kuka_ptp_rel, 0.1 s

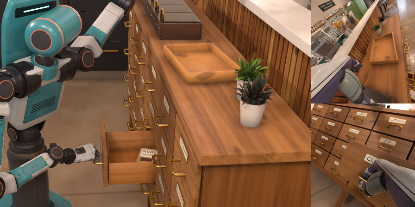R joints 29 25 -94 116 -41 -26 69, 191 201 468, 1 62 -78, 45 70 56, 0, tips 16 49 120, 21 59 122, 5 49 122, -12 47 117, -26 55 107. L joints 33 118 44 68 109 -115 -1, 337 507 1180, 0 0 -100, -100 0 0, 93, tips 15 10 122, 21 -103 119, 4 -105 123, -13 -106 119, -28 -102 98. Torso joints 114. Camera 1419 -1093 1572, -52 74 -42, 80 60 4

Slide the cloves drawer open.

R: PTP_REL {A1 -0.06, A2 0.01, A3 0.00, A4 0.01, A5 -0.05, A6 -0.01, A7 -0.01}
R: GRIP(0.6)
R: SET_little({little_x -1.2, little_y -1.3, little_z -0.2})
